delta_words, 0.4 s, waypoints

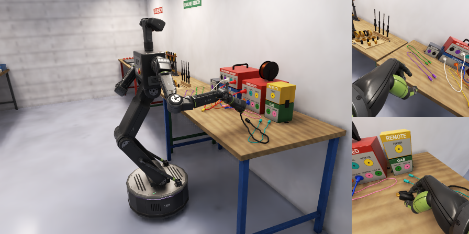R 390 549 1581, 15 76 63, 97 1 -24, 6, tips 15 33 124, 16 63 125, 7 45 63, -10 41 56, -22 42 51. L -213 485 2305, 72 58 -38, -47 0 -88, 19, tips 15 -23 124, 15 -71 125, 6 -43 74, -10 -41 65, -21 -39 60. Base. Camera 1457, -2 34 94, 100 5 0

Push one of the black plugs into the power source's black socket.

R left 21 up 61 near 27 tipnear 2 cw 29 tipleft 1 close 6t505539479i507461479m500500500r500502499l501499500 L right 0 close 1t499500500i500500500m500500500r500500499l500500500
